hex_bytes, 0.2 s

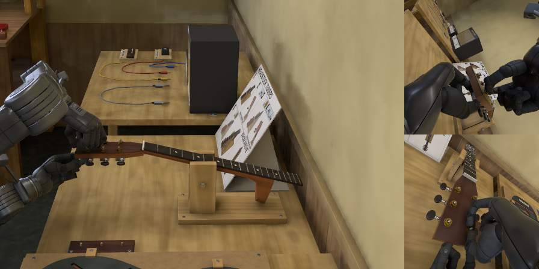R -283 670 1458, 0 100 1, 99 0 -16, 0, tips 16 35 106, 26 55 107, 7 44 66, -10 42 58, -22 41 53. L -295 693 1463, 96 -27 6, 6 -1 -100, 5, tips 15 -32 124, 16 -59 126, 7 -45 63, -10 -43 56, -22 -42 51. Base. Camera 865, 1 39 92, 100 -2 0

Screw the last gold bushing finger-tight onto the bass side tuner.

7FC804801800800800FFF7DF77684683485E8478008008008008008008008008007FD802804800800800FFF7CE80680580080C7F5800800800800800800800800800800800800
